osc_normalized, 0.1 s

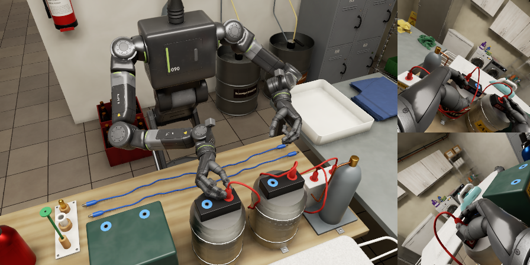R 656 -70 293, 90 40 -17, 42 -91 8, 7, tips 22 38 122, 24 62 127, 6 59 126, -10 43 56, -22 42 51. L 541 165 325, 50 -79 -36, -85 -53 0, 29, tips 15 -24 125, 23 -69 126, 6 -68 126, -10 -40 66, -21 -39 60. Base. Camera 1150 -303 1002, -71 23 -67, 34 94 -3

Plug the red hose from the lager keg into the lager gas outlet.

[-0.002, -0.012, 0.041, 0.000, 0.000, 0.000, 1.00, 0.000, 0.000, 0.000, 0.000, 0.000, 0.000, 0.000, 0.000, 0.000, 0.000, 0.000, 0.000, 0.000, 0.000, 0.000, 0.003, 0.000, -0.002, 0.000, 0.000, 0.000, 0.39, 0.000, 0.000, 0.000, 0.000, 0.000, 0.000, 0.000, 0.000, 0.000, 0.000, 0.000, 0.000, 0.000, 0.000, 0.000, 0.000, 0.000, 0.000]
